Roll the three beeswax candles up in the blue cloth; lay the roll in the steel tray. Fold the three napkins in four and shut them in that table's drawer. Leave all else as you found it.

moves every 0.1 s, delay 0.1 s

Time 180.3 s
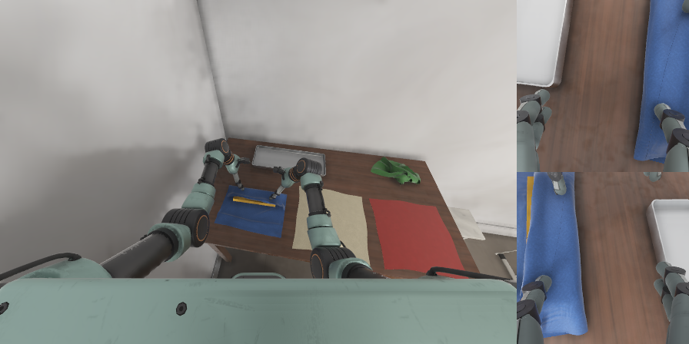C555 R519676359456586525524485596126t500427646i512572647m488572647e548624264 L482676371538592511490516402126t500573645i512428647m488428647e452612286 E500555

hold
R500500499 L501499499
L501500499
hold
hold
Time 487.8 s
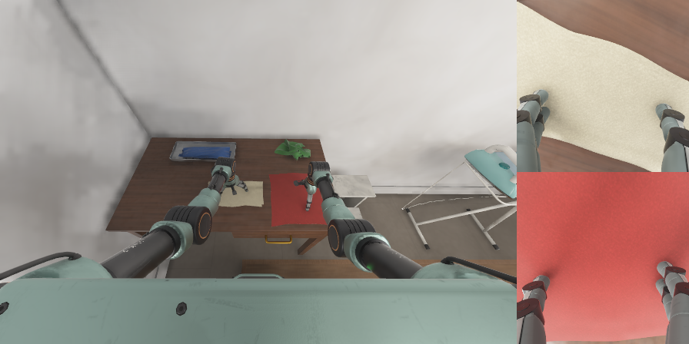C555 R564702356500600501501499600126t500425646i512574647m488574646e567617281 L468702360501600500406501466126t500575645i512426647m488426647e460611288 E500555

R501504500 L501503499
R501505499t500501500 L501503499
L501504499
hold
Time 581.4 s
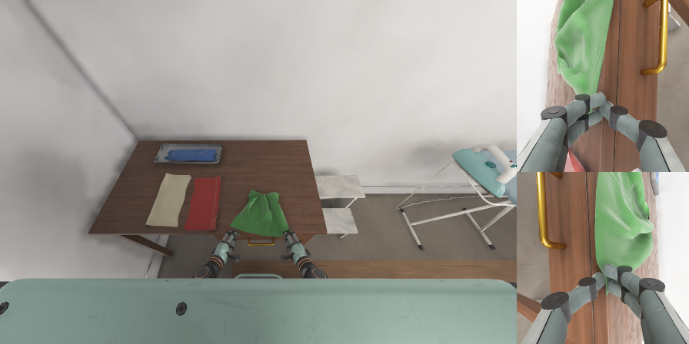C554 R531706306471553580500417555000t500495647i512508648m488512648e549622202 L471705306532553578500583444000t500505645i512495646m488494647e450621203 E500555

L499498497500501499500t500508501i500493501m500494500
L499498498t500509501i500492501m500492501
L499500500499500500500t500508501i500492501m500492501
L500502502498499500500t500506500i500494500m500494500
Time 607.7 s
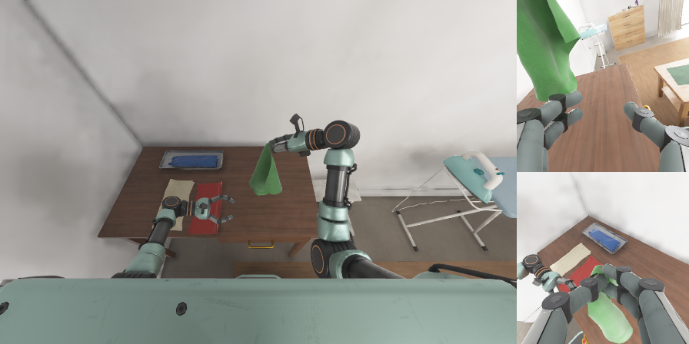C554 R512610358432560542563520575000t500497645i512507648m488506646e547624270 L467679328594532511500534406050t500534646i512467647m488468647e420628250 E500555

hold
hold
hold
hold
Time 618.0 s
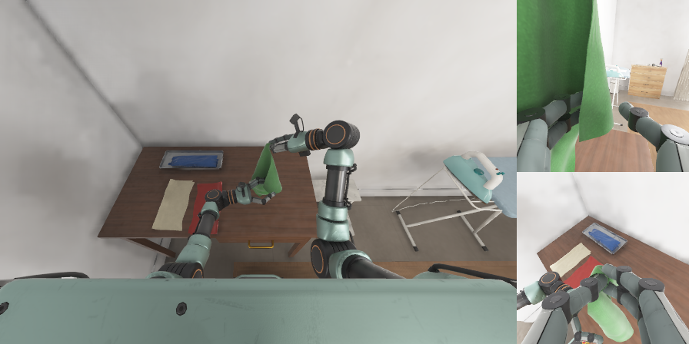C554 R512610358432560542563520575000t500497645i512507648m488506646e547624270 L511659343597500524524500403038t500528645i512473646m488473646e449628256 E500555

hold
L500500499500501500500t500496500i500504500m500504500
L501499500500503500500
L501499501501503500500t500496500i500504500m500504500
L501500502501503500500t500496500i500504500m500504500
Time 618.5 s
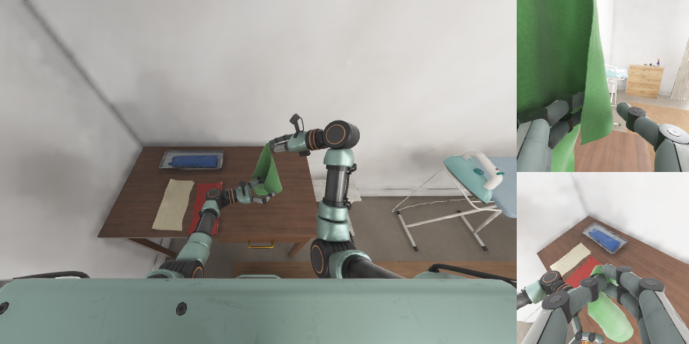C554 R512610358432560542563520575000t500497645i512507648m488506646e547624270 L512659343598500521521500402030t500524645i512477646m488476646e449628258 E500555

L501500501500504500500t500499500i500501500m500501500
L500500500500503500500t500494498i500504499m500504499
L500501500500502500500t500499500i500501500m500501500
Lt500494498i500504499m500504499
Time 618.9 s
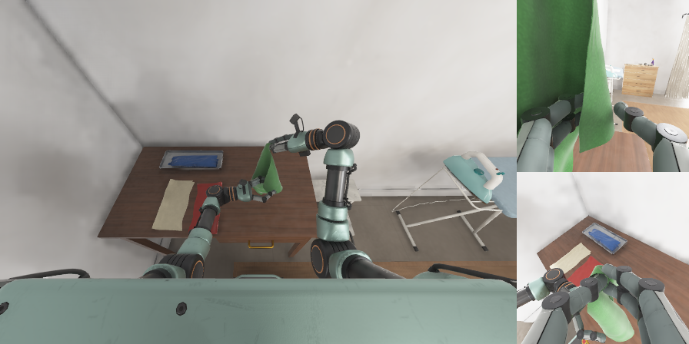C554 R512610358432560542563520575000t500497645i512507648m488506646e547624270 L513659344599500517517500401024t500520644i512480646m488479646e449627261 E500555

Lt500501501i500500501m500500501
Lt500496499i500503499m500503499
Lt500499502i500503501m500503501
Lt500498501
Lt500498501i500503501m500503501
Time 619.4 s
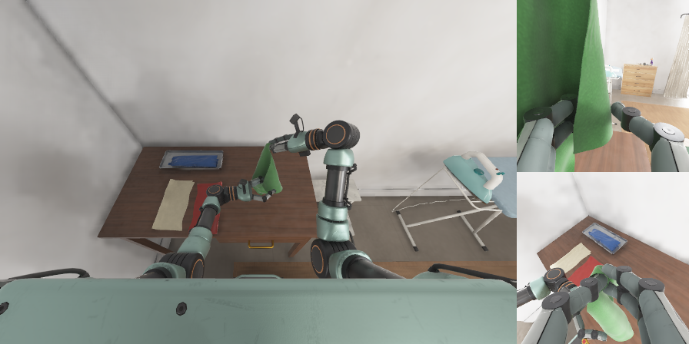C554 R512610358432560542563520575000t500497645i512507648m488506646e547624270 L513659344599500517517500401018t500518645i512482646m488482646e449627261 E500555

Lt500496500i500505500m500504500
Lt500495500i500505500m500505500
Lt500495500i500505500m500505500
Lt500496500i500505500m500505500
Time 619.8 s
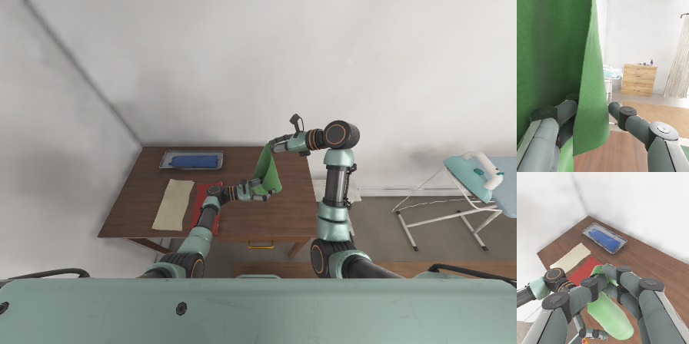C554 R512610358432560542563520575000t500497645i512507648m488506646e547624270 L513659343599500517517500401008t500513645i512488647m488487647e449627261 E500555

Lt500495500i500505500m500505500
Lt500496500i500505500m500505500
Lt500495500i500505500m500505500
Lt500495500i500505500m500505500
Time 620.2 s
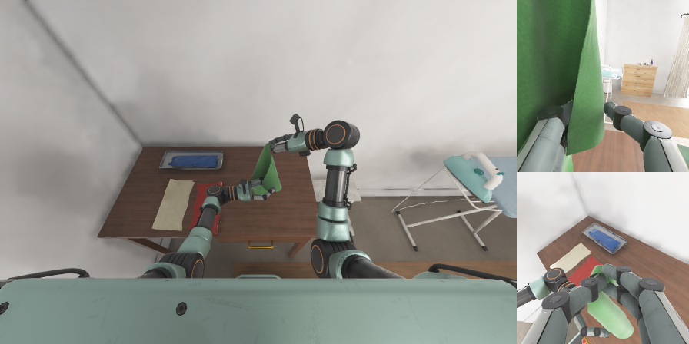C554 R512610358432560542563520575000t500497645i512507648m488506646e547624269 L513659343599500517517500401000t500508645i512493647m488492647e449627261 E500555

Lt500495500i500506500m500505500
Lt500495500i500506500m500506500
Lt500496498i500504498m500504498
Lt500489495i500509496m500509496
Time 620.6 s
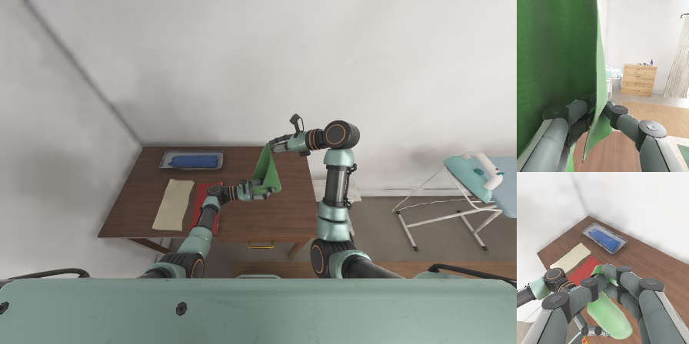C554 R512610358432560542563520575000t500497645i512507648m488506646e547624270 L513659343599500517517500401000t500507647i512495648m488494648e449627261 E500555

Lt500483491i500514493m500513493
Lt500482491i500514493m500514493
hold
Lm500514494
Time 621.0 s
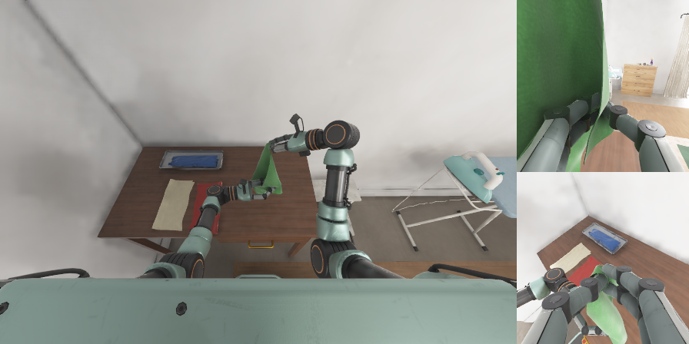C554 R512610358432560542563520575000t500497645i512507648m488506646e547624270 L513659343599500517517500401000t500505646i512496647m488495647e449627261 E500555

hold
hold
hold
hold
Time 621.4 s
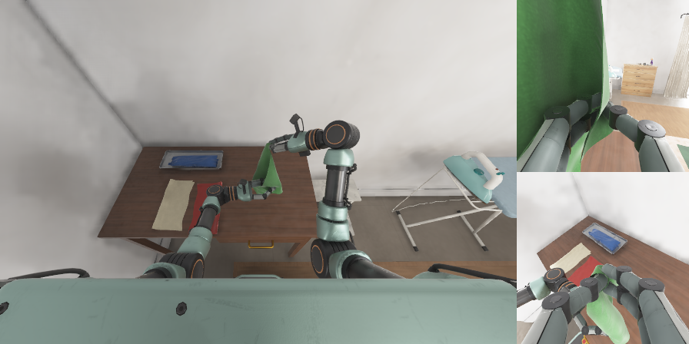C554 R512610358432560542563520575000t500497645i512507648m488506646e547624270 L513659343599500517517500401000t500505646i512496647m488495647e449627261 E500555

hold
hold
hold
hold
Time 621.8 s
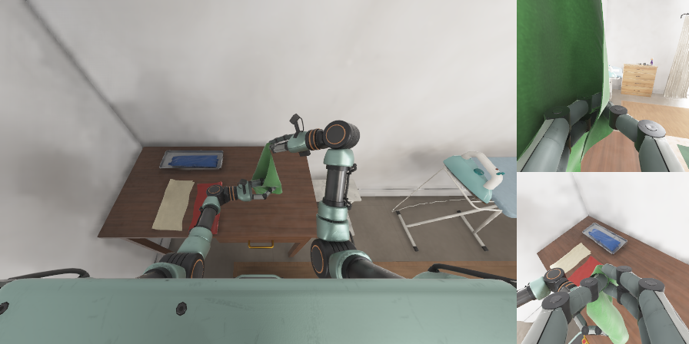C554 R512610358432560542563520575000t500497645i512507648m488506646e547624270 L513659343599500517517500401000t500505646i512496647m488495647e449627261 E500555

hold
hold
hold
hold
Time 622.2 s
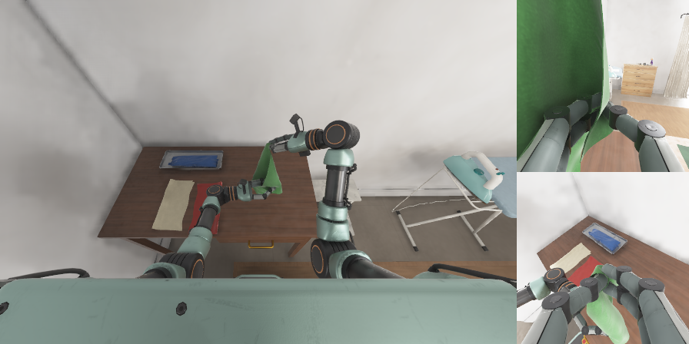C554 R512610358432560542563520575000t500497645i512507648m488506646e547624270 L513659343599500517517500401000t500505646i512496647m488495647e449627261 E500555

hold
hold
hold
hold
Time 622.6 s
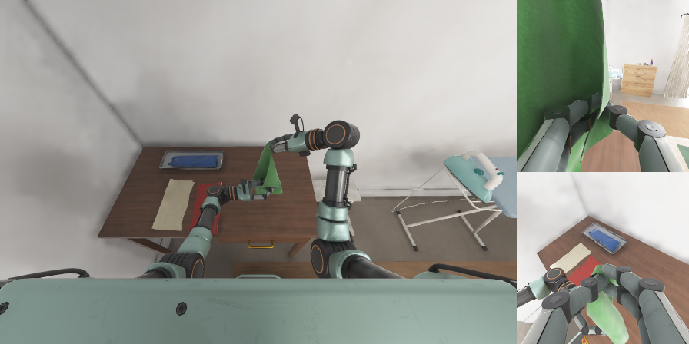C554 R512610358432560542563520575000t500497645i512507648m488506646e547624270 L513659343599500517517500401000t500505646i512496647m488495647e449627261 E500555

hold
hold
hold
hold
hold
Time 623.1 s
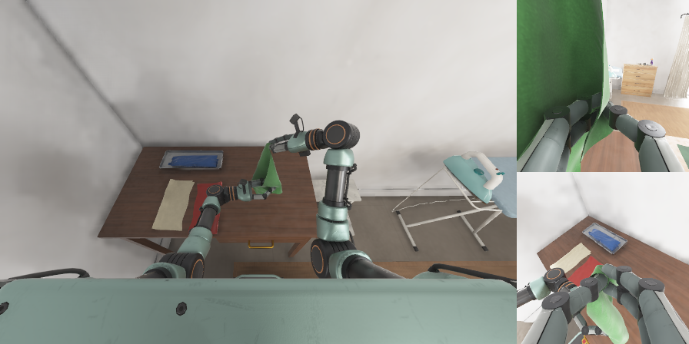C554 R512610358432560542563520575000t500497645i512507648m488506646e547624270 L513659343599500517517500401000t500505646i512496647m488495647e449627261 E500555

hold
R499501498 L496498496501500502500
R500501498500501500500 L493496492502499503500
R501501498 L492496489503499504500
R501501497500501501500 L492496488503499504500
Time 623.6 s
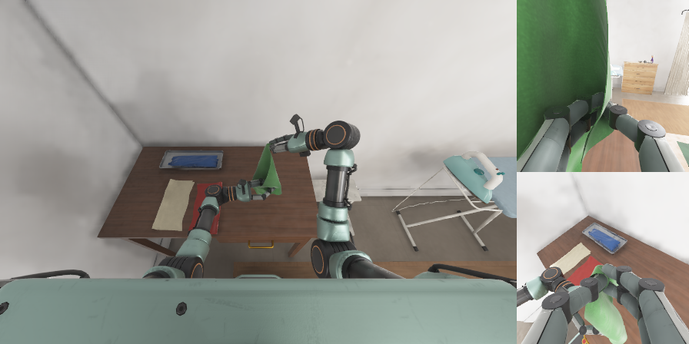C554 R512611357432560542564520574000t500497645i512507648m488506646e548624269 L511657341598504518518503402000t500505646i512496647m488495647e448628256 E500555

R501502498 L491494489503499504500
R501502498499501500500 L490494489503500505500
R501502498 L490494489503500505500
R501502498 L489494490503499504500
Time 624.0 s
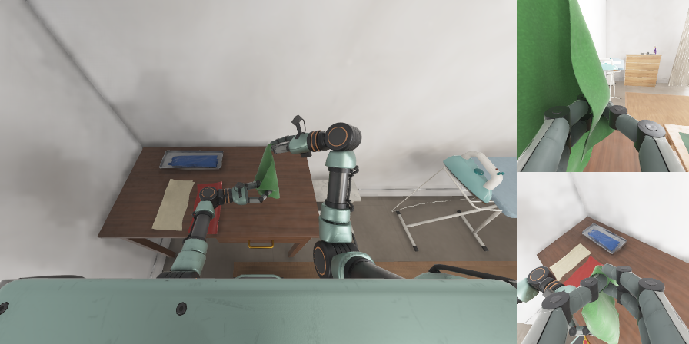C554 R513611357432560542564521573000t500497645i512507648m488506646e549624268 L507654336598511519518509402000t500505646i512496647m488495647e447630248 E500555

R502502497 L488493491503499504500
R502502496499501501500 L489493494504500505500
R501503496498501501500 L488493496504500506500
R502504497498502501500 L486492497504499507500
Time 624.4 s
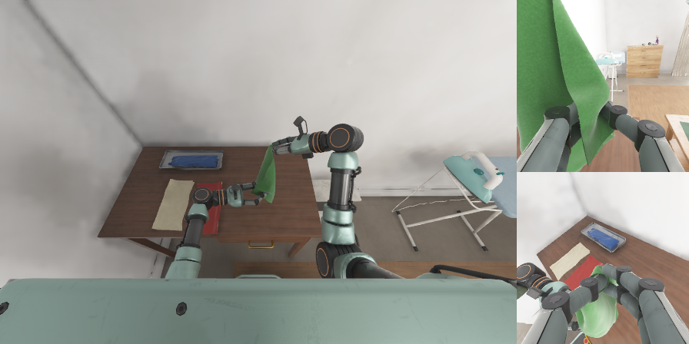C554 R515612356432560542565523573000t500497645i512507648m488506646e551625268 L503652334596516521518515403000t500505646i512496647m488495647e445631243 E500555

R503505496498502502500 L485491497505498507500
R503505494498501502500 L484490498505499507500
R503505493498501502500 L483490497505499508500
R503506493498502501500 L482490498505499508500
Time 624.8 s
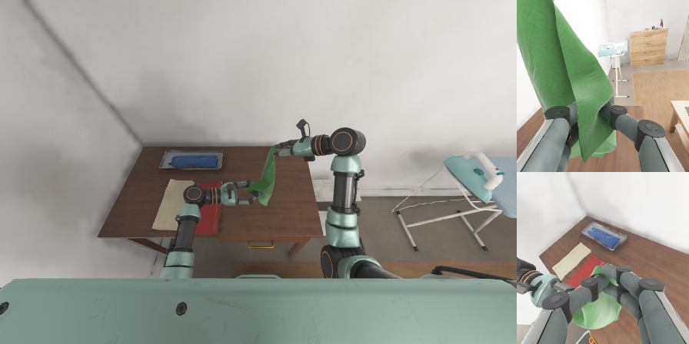C554 R517614354431559542566528570000t500497645i512507648m488506646e555626265 L496647333593527525518525405000t500505646i512496647m488495647e440631239 E500555

R503507492498502501500 L482490498505499507500
R503507492498502501500 L482490498505499507500
R504507492498501502500 L483489498505499507500
R504507493499501502500 L485490498504499507500
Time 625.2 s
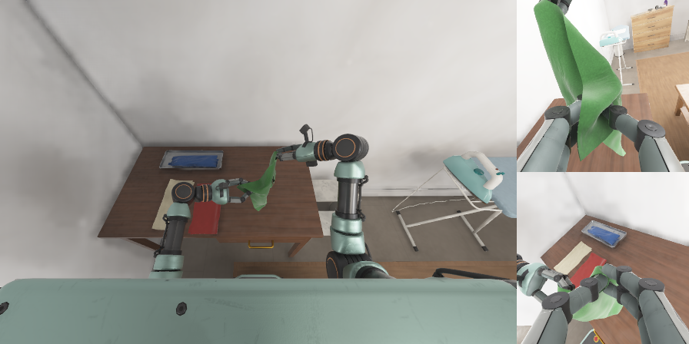C554 R519616352431559542567531567000t500497645i512507648m488506646e559628261 L489643333589535528516533407000t500505646i512497647m488495647e434631237 E500555

R504508493498502501500 L486491498504499507500
R503507492498502501500 L487491499505499507500
R502507492498501502500 L488491500505499507500
R503508492497502502500 L490492500505498508500
